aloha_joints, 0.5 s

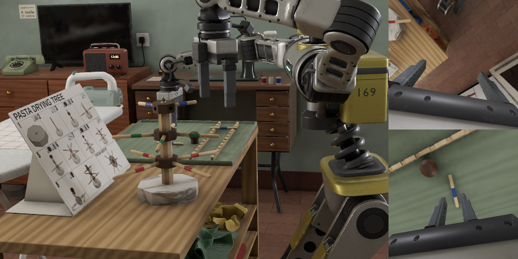R joints 90 70 -99 74 -87 81 -155, 457 -495 879, 0 0 -100, 36 93 0, 29. L joints 6 117 22 115 -53 101 -122, 300 345 1135, 0 0 -100, -42 91 0, 110. Torso joints 380. Base. Camera 301 1658 1391, 4 -97 -24, -100 -3 -4
[0.100, 2.048, 0.377, 2.008, -0.923, 1.754, -2.136, 1.00, 1.571, 1.218, -1.731, 1.291, -1.525, 1.416, -2.700, 0.26, 0.380, 0.000, 0.000, 0.000]

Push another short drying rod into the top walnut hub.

[0.100, 2.048, 0.376, 2.008, -0.923, 1.755, -2.136, 1.00, 1.451, 1.185, -1.750, 1.248, -1.520, 1.280, -2.709, 0.26, 0.381, 0.000, 0.000, 0.000]
